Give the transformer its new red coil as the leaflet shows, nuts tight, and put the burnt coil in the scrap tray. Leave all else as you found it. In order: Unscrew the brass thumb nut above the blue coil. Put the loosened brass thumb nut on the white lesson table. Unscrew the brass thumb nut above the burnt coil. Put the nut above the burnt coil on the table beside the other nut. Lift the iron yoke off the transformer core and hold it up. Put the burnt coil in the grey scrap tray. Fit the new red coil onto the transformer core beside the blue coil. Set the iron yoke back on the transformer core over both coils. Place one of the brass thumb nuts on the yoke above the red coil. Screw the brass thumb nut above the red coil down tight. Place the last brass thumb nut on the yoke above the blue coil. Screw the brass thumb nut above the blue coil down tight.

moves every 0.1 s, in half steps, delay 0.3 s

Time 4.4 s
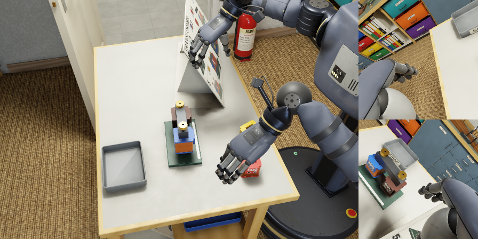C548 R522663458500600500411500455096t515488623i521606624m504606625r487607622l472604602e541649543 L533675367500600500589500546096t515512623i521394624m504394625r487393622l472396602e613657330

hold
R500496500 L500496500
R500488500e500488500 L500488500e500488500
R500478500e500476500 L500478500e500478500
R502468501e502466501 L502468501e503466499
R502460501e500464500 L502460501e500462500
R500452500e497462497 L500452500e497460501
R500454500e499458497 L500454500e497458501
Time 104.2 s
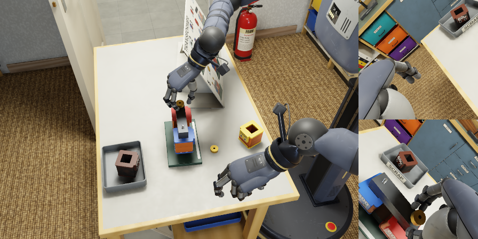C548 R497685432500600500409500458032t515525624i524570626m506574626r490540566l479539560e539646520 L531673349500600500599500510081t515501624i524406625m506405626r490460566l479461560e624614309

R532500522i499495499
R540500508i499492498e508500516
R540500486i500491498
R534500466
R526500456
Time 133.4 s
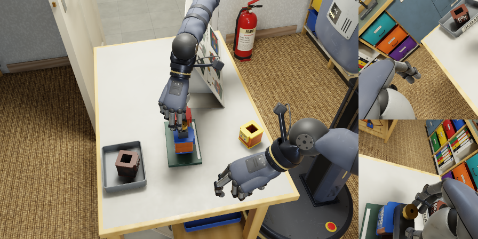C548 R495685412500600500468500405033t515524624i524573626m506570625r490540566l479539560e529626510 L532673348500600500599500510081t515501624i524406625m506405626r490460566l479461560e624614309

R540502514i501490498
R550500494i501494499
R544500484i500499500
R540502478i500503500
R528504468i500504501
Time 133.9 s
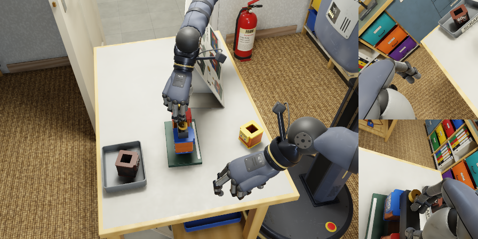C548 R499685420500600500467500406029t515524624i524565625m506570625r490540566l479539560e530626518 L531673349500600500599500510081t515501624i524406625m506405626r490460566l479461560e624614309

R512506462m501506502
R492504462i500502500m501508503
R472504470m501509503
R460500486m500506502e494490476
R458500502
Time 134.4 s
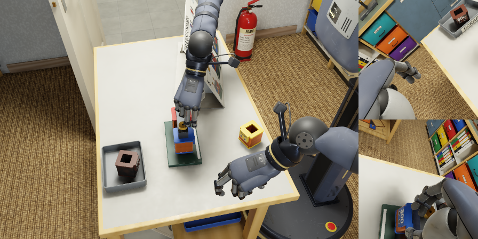C548 R506685413500600500468500405028t515524624i524569626m506565624r490540566l479539560e530627515 L532673349500600500599500510081t515501624i524406625m506405626r490460566l479461560e624614309

R474500502m499498499
R490502494500496500500m499496499
R498500492500470502500e496494486
R500500496500444502500e496498478
R498500500500432500500
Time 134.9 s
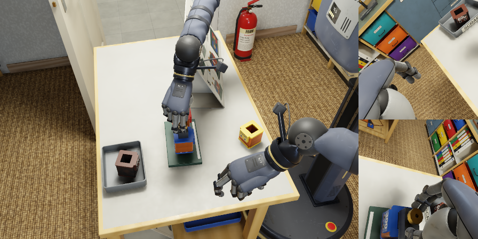C548 R498686410500600500468500405032t515524624i524569625m506572626r490540566l479539560e529626509 L531673349500600500599500510081t515501624i524406625m506405626r490460566l479461560e624614309

R500500502500424500500
R500500502500416500500t500501500m500498499
R500500498500418500500t500505500i500492500m500494499
R500500498500424500500i500490500m500495500
R500500498500428500500t500505500i500496500m500496500
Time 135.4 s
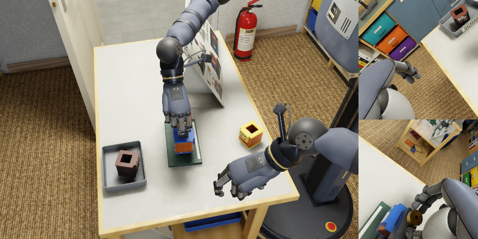C548 R497686410500600501525501403031t515524624i524569625m506569626r490540566l479539560e529627501 L531673349500600500599500510081t515501624i524406625m506405626r490460566l479461560e624614309

R500500500500448500500t500502500i500501500m500496500
Rt500506498i499496499m500498499r500500499
R498500504502514502500t501519494i499490497m500493497r500500497l500500498
R498500504502546502500t502528490i498485496m500489495l501500497e481512582
R500498502500566500500t502521493i498489496m500492496r500500497
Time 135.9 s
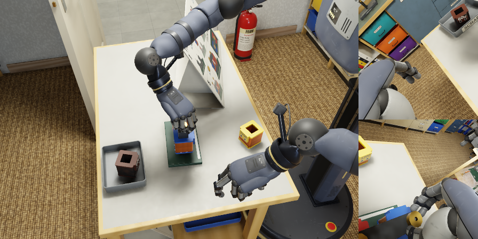C548 R498686409501600499576499434022t515527625i524564625m506563625r490540566l479539560e532625476 L532673348500600500599500510081t515501624i524406625m506405626r490460566l479461560e624614309

R500498502498576500500t503523492i497487496m500490496r500500497l501501497
R500500502500584502500t504525490i497486495m499489495r500500497
R500498502500584502500t505528488i497484494m499487494r500500497l500500498e493486578
R500498500498578500500t505528489r500500497l500500498
R500498500498572500500l500500498
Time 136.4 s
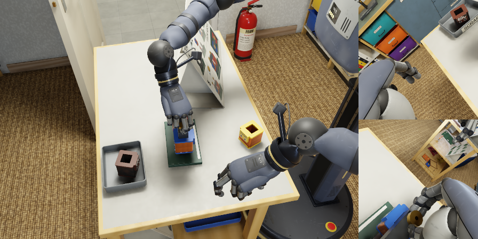C548 R497686410500600501540500409018t514530624i524563625m506562625r490540562l479539556e529628494 L531673349500600500599500510081t515501624i524406625m506405626r490460566l479461560e624614309

R502498500498572500500r500501498l500501498e504510526
R500498500500574500500
R500498500500578500500e508524498
R500500500500586500500r499501499l500501499
R500498500500592500500
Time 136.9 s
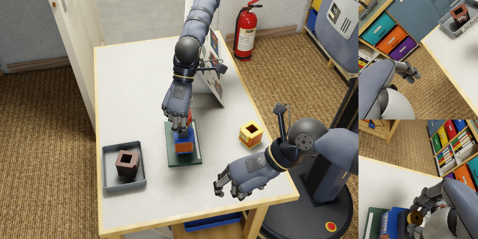C548 R497686410500600500462500407017t514531624i524563625m505562624r490540558l479540553e528626508 L531673349500600500599500510081t515501624i524406625m506405626r490460566l479461560e624614309

R500498500500596502500
R500498500502598502500r500501499e509520428
R500498500502600500500
R500498500502600500500
R500498500502598500500e515490404
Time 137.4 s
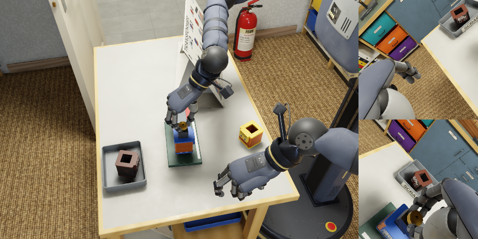C548 R497686410500600499409500458017t515531624i524563625m505562624r490541557l478542552e531633501 L531673349500600500599500510081t515501624i524406625m506405626r490460566l479461560e624614309

R500500500502598498500e509458404
R500498502502600498500e513448404
R500498502502590500500e521460410
R500498502502554500500
hold
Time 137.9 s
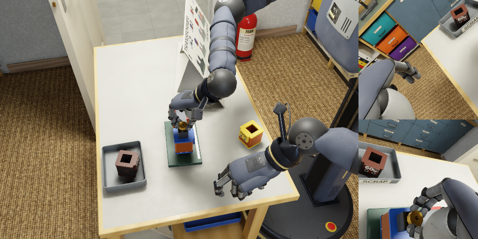C548 R497686409500600499417500556017t515530624i524562625m505562624r490542556l478542551e534633477 L532673349500600500599500510081t515501624i524406625m506405626r490460566l479461560e624614309

hold
Rt503520493i498488496m501493497r500501499l500500499
Rt502514496i498492497m501495498
Rt500504499i499498499m500498499r499500500l500500501
R500498500t500499500i500501500m499500500r500499501l500500501
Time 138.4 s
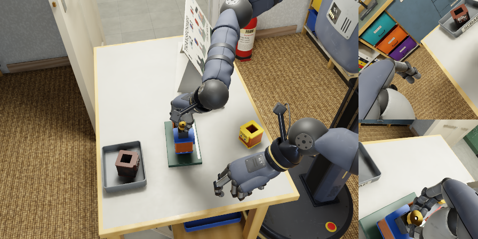C548 R497686409500600500439500580017t515530624i524562625m505561624r490542556l478542551e538628465 L531673349500600500599500510081t515501624i524406625m506405626r490460566l479461560e624614309

Rt500499500i500502500m499502500
Rt500499500i500502500m500502500
hold
R500500500500492500500t500496500i500504500m500504500r500500501
R500500500500454500500m500505500r500500502l501498503
R500500502500418500500t500497500m501505500r500499506l501499503e463488578
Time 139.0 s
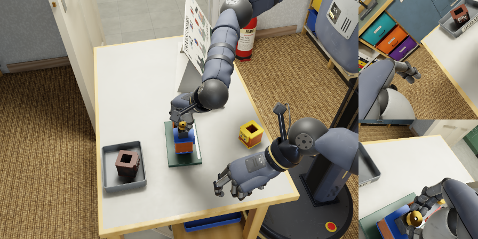C548 R497686410500600500439500580023t515527624i524566625m505564625r490542557l478542552e538627465 L531673349500600500599500510081t515501624i524406625m506405626r490460566l479461560e624614309

R500500504500404500500m501502501l501498505
R502500504500400498500r500499503
R502500500500400498500r500500502l500499504e475480592
R502500498500400500500r500500502l500500502
R500500500498400500500t500501500r500500502l500500502e485474582
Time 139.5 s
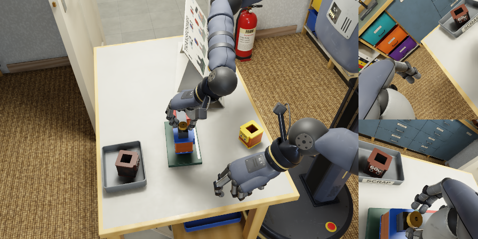C548 R497686410500600500405499530031t515524624i524569625m506570625r490541562l479539556e531626479 L531673349500600500599500510081t515501624i524406625m506405626r490460566l479461560e624614309

R500500502498402498500r500500502
R500498500498410498500
R500500500498416498500e494464530
R498500500498424500500
R496496500498434500500
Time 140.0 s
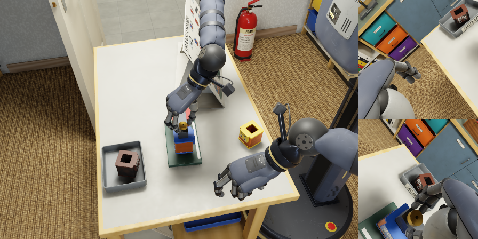C548 R498686410500600501415500448030t515524624i524569625m506569626r490540565l478539559e527619501 L532673349500600500599500510081t515501624i524406625m506405626r490460566l479461560e624614309

R496498498498438498500
R496498500500440500500
R498500500500438500500
R500500498498438500500e510552480
R502500498498434500500e514564466
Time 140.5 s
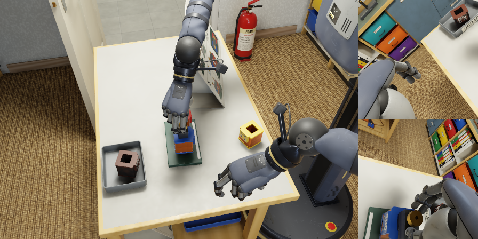C548 R497686410500600501473501404030t515525624i524569625m506569626r490541566l478539559e526614506 L532673348500600500599500510081t515501624i524406625m506405626r490460566l479461560e624614309

R500500500500420500500e515552434
R500502502502412500500t500505500i500495500m500494500
R500500500500424500500
R500498498500438500500i500495500m500494500
R500500500502442502500i500495500
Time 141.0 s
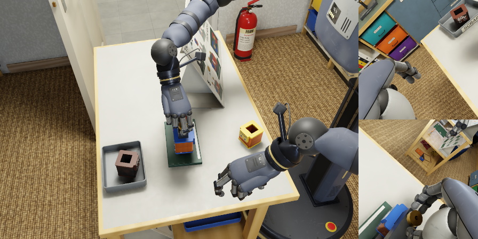C548 R497686410500600500539500408029t515525624i524569625m506569626r490541566l478539559e529627497 L532673349500600500599500510081t515501624i524406625m506405626r490460566l479461560e624614309

R500498500502456502500t501505498i499497499m500497498
R500498500500480502500t501517495i498493498m500492496r500500498l501501498
R500500500500508502500t502528490i498489496m500487494r500500497
R498500502502534500500t501528490l501500497
R500498502500552500500t501529489i499489496r500500497l500500498e477516590
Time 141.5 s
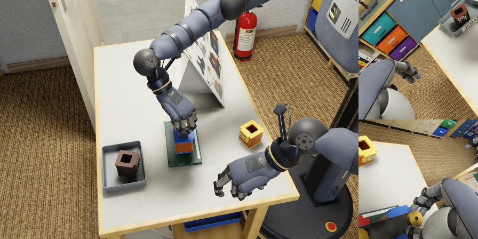C548 R498686409500600500579500439020t516528624i524563625m506563625r490541566l478539559e533624472 L532673348500600500599500510081t515501624i524406625m506405626r490460566l479461560e624614309

R500498500500560500500t500520493i499493497m499490496r500500497l500500498
R500498500500572500500t501523492i498491497m499488495l500500498
R500498500500584502500t502521492i498493497m499489495r500500497l501501498
R500498500498582502500t502520493i498493498l501501498e493490580
R498498500498576500500t503520493r500501497l500501498
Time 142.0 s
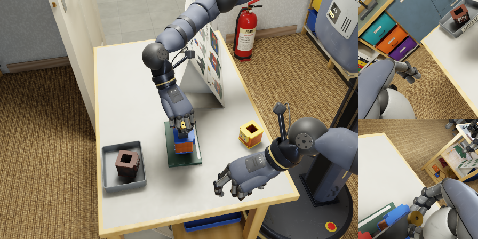C548 R497686410500600501549501413018t515530624i524562625m506563625r490541561l479540556e530627488 L531673349500600500599500510081t515501624i524406625m506405626r490460566l479461560e624614309

R498498500498572500500l500500498
R500498500498572500500t506521492i498492497m500488495l500500498e504506528
R498498500500572500500t507524491i498491497m500487495r499501499l500501498e508524514
R496498500500576500500t510528489i498489496m499484493r499501499
R496498500500582500500
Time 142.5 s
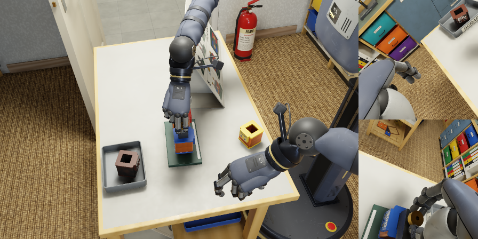C548 R498686410499600500479500402017t511531623i524562625m506564625r490541557l479541552e528624506 L532673349500600500599500510081t515501624i524406625m506405626r490460566l479461560e624614309

R496498502500588500500t512528489r500501499
R494498502500594500500t514527489
R496498502500598500500e509520436
R502498498500598500500t515527489i496487495m501490496
R502498494502598500500t516527489i496484494m501493497
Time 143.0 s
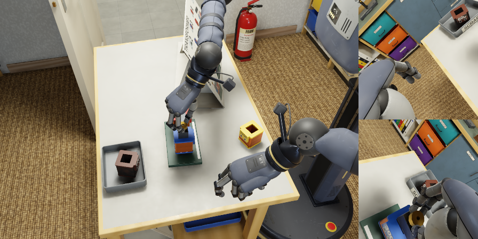C548 R497686410500600500417500444015t508532623i525561625m505563625r490542556l478542551e530631505 L532673348500600500599500510081t515501624i524406625m506405626r490460566l479461560e624614309

R504498488502598500500i497484494m501501501e519506398
R504498484502588500500t510525490i498484495m500495499e511476406 L500502494
R504496480500552500500t510521492e504472438
Rt509513496i498489497m499493498
Rt510508498i498491498m499493498
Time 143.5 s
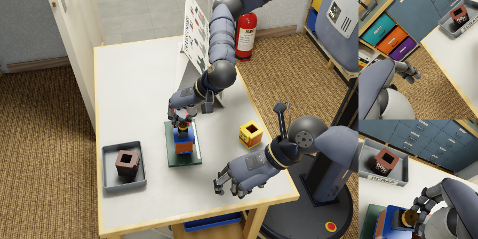C548 R497686412500600500403500524002t508539621i523561624m506552621r490543556l478542551e534636486 L532673349500600500599500510081t515501624i524406625m506405626r490460566l479461560e624614309

R506498484t510504500i499493498m500495499
R506498484500494500500t509502500i499494498m500496499
R506500482500480500500t509497502i499498499m501500500r500499502l500499501
R506500484500470498500t509489504i500504500m500507501r500498506l501499503
R506500484498478498500t509484504i500508500m500511501r500497507l501498505 L500500498
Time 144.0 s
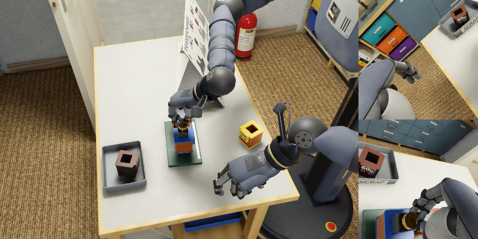C548 R497686412499600500411499546000t507545620i524558625m506555624r490543556l478542551e534633479 L531673349500600500599500510081t515501624i524406625m506405626r490460566l479461560e624614309

R506502484498482498500t510485504i501504500m500507501r500499507
R508504484500450498500t513478504i500508500m500508500l500499503
R510504482500414498500t515476504m500505500r500500502e481484570
R512504484500398498500t518477503i500504500r500500502l500500502e481476580
R504502498500398498500t505499500i500496500m500496500r500500501l500500503e485474580
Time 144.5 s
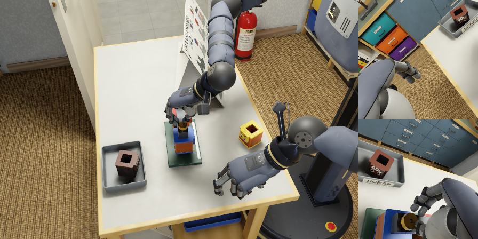C548 R496685412499600501404499527010t505540621i524564625m506564625r490540564l479539556e533632483 L531673349500600500599500510081t515501624i524406625m506405626r490460566l479461560e624614309

R502502502500398496500t497504500i500490500m500496500
R500500504500406498500t494504500i500494500m500495500 L498500504
R500500504498444500500i500496500m500496500
R500500500498488500500i500501500m500496500
R504502500500532500500t500505499i499497499m500499499 L502500498
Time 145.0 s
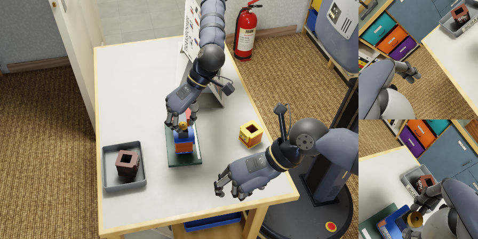C548 R497686409500600501421501439028t518521625i524563625m506565625r490540566l478539559e528626502 L532673348500600500599500511081t515501624i524406625m506405626r490460566l479461560e625614309

R504502498500562500500t501515497i499493498m500496498r500500498l501500498e504516470
R502500500498576500500t502525493i498487496m500490495r500500497 L502500500
R502500502500578500500t502527491i498485495m499487494r500500497l501500497
R500500502502578500500m499486494r500500497e509512436
R500500502502578500500t506525491i497485495m499484494r500500497l501500498
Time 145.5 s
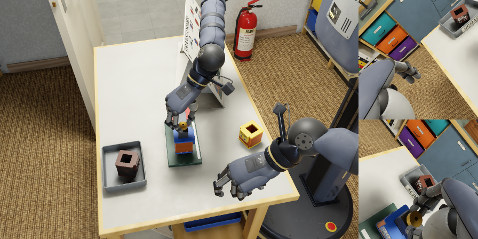C548 R497686409500600500412500453019t515528623i524562625m506563625r490540565l479539558e529627503 L531673349500600500599500510081t515501624i524406625m506405626r490460566l479461560e624614309

R500500504500580500500t510525491m500484493r500500497l500500498
R500500506500580500500t514525491r500500497l500500498e519510426
R502500506502578498500t517525491m499483492l500500498e517490424
R504500502502570498500t518526490r500501497l500501498e517486428
R502500498500542500500t519526490i495485493m499489495l500501498
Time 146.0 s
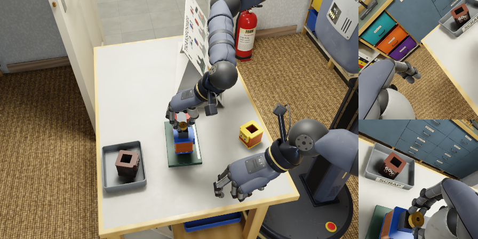C548 R497686409500600500403500525015t506531622i525558625m507563625r490540560l479539555e532632486 L531673348500600500599500510081t515501624i524406625m506405626r490460566l479461560e624614309

R502498494500514500500t519525490i495483492m500493497
Rt519523491m500495498r499501499l500501499
R496498490t509524491i496481494m500492497 L500500498
R496498488
Rt509523492m500493498r500502499l500501499
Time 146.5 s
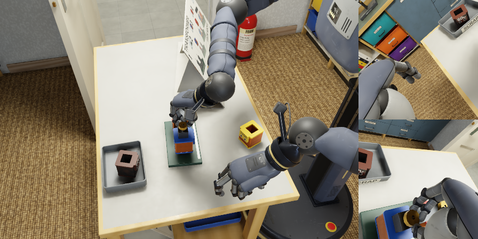C548 R498686411500600501421499562009t509533622i525562625m505554621r490541557l479540552e535631473 L532673349500600500599500510081t515501624i524406625m506405626r490460566l479461560e624614309

R498500488498494500500t510519494i497483494m500494498r500501499
R498500488498478500500t510510498i498491497m500502501r500500502l500500501 L496502498
R498500488498464500500t509494502i499505499m501515503r500498507l501498505
R498500488498474498500t508484503i501513499m501523503r500499508l501498506
Rt508483502i500513499m501522502r500499506
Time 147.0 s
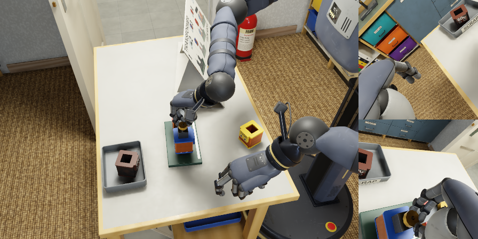C548 R498686411499600501420499560006t506536622i525561626m506552622r490542556l478542551e535631473 L532672349500600500599500510081t515501624i524406625m506405626r490460566l479461560e625614309

Rt507486501i500510500m500511501r500500504
R500496498t502495500i499504500m500503500r500500502l500500502
R500476502498498500500t499500500i499500500
R498456506
R490440514500496500500l500500501e480454518
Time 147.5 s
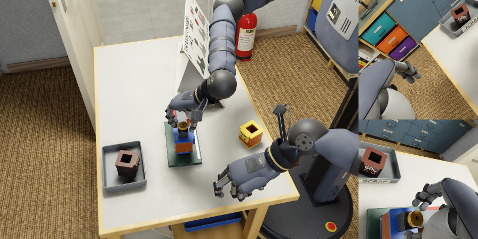C548 R497686409500600501412500548044t516517624i524576625m506576625r490540565l479540557e534630477 L531673348500600500599500511081t515501624i524406625m506405626r490460566l479461560e624614309

R482430522502494500500t500495500i500505500m500505500e474434526
R472428536500492500500t500491500i500509500m500509500e476442544
R464432548500488498500l501499501
R460432554500488498500m500504500
R460434554500488500500
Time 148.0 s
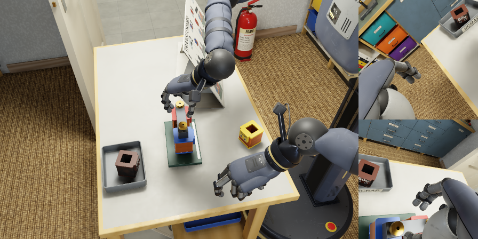C548 R494671413499600500410499544048t515516624i523578625m506578625r490541566l478540559e530621481 L531673348500600500599500510081t515501624i524406625m506405626r490460566l479461560e624614309

R462436550500488500500
R466442542500490500500
R474456532500492500500
R482470524500494500500e498478524
R490486514
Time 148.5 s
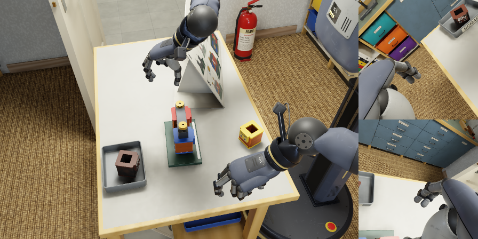C548 R484653427500600500406500534060t515509624i523584625m506584625r490541566l479539560e525611496 L531673349500600500599500510081t515501624i524406625m506405626r490460566l479461560e624614309

hold
R500500500
hold
hold
hold
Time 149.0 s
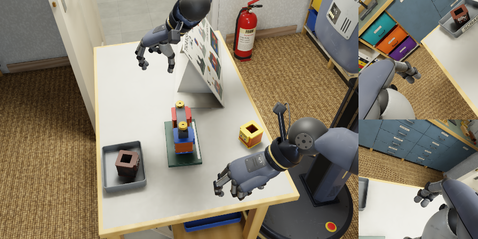C548 R480648431500600500405500531060t515509624i523584625m506584625r490541566l479539560e525606502 L531673349500600500599500510081t515501624i524406625m506405626r490460566l479461560e624614309

hold
hold
hold
hold
hold
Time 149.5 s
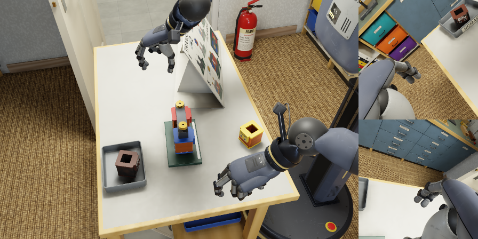C548 R480648431500600500405500531060t515509624i523584625m506584625r490541566l479539560e525606502 L531673349500600500599500510081t515501624i524406625m506405626r490460566l479461560e624614309

hold
hold
hold
hold
hold
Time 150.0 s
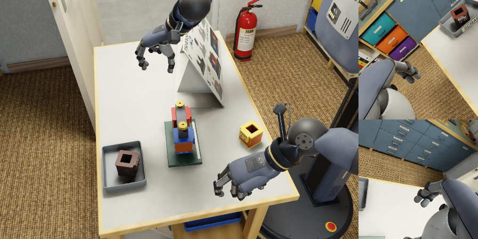C548 R480648431500600500405500531060t515509624i523584625m506584625r490541566l479539560e525606502 L531673348500600500599500510081t515501624i524406625m506405626r490460566l479461560e624614309

done
